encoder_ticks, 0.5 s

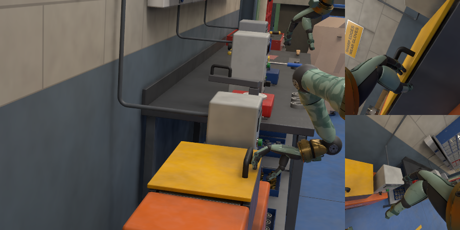R joints 142 -6 71 48 115 85 -129, 444 25 1286, 0 0 -100, 100 0 0, 81, tips 13 -10 103, 18 89 104, 3 90 105. L joints 98 -11 32 103 -109 -100 158, 384 165 940, 20 55 -81, -67 -53 -52, 34, tips 13 -15 104, 18 -61 105, 4 -63 105. Torso joints 772. Camera -689 1159 1459, 82 -52 -25, -52 -85 7
3661,1974,2851,2595,3355,3012,579,81,13,-10,103,18,89,104,3,90,105,3166,1917,2407,3225,812,914,3846,34,13,-15,104,18,-61,105,4,-63,105,772

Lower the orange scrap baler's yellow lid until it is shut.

3659,1969,2851,2582,3356,3016,572,81,13,-10,103,18,89,104,3,90,105,3154,1907,2395,3204,815,924,3839,35,13,-15,104,18,-63,105,4,-63,105,770
